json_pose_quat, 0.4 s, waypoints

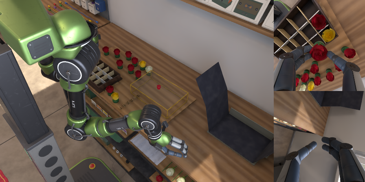R 280 -537 247, 42 -66 -62, 33 -52 79, 13, tips 0 -15 146, 12 14 146, -12 14 147. L 518 398 144, 1 0 -100, 69 72 1, 39, tips 0 28 145, 12 -28 147, -12 -27 146. Base. Camera -203 -835 1164, 46 53 -71, 74 -68 -3
{"right": {"position": [0.280, -0.537, 0.247], "rotation": [0.420, 0.863, 0.252, 0.123], "gripper": 0.013, "thumb": [0.000, -0.015, 0.146], "index": [0.012, 0.014, 0.146], "middle": [-0.012, 0.014, 0.147]}, "left": {"position": [0.518, 0.398, 0.144], "rotation": [0.002, 0.373, 0.928, 0.002], "gripper": 0.039, "thumb": [0.000, 0.028, 0.145], "index": [0.012, -0.028, 0.147], "middle": [-0.012, -0.027, 0.146]}, "base": [0.000, 0.000, 0.000]}

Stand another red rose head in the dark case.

{"right": {"position": [0.280, -0.536, 0.247], "gripper": 0.011, "middle": [-0.012, 0.013, 0.146]}, "left": {"position": [0.512, 0.392, 0.125], "rotation": [0.001, 0.378, 0.926, -0.001], "gripper": 0.024, "thumb": [0.000, 0.020, 0.143], "index": [0.012, -0.021, 0.145], "middle": [-0.012, -0.022, 0.145]}}
